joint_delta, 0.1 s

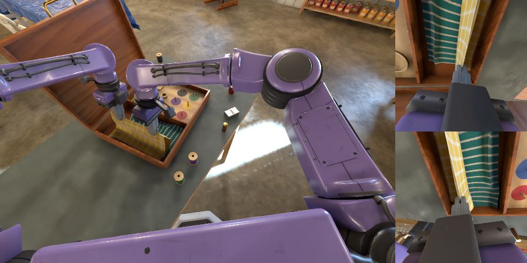R joints 107 -1 71 75 -31 -88 37, 449 111 97, -16 11 -98, 83 -53 -19, 2. L joints 118 35 51 86 -33 -99 -54, 531 236 98, -17 10 -98, -83 53 20, 2. Torso joints 680. Base. Camera 119 -8 583, 53 -6 -84, -12 -99 0

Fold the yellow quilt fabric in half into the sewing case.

R455514502455516490447501 L448435508408530460498501 B500500500
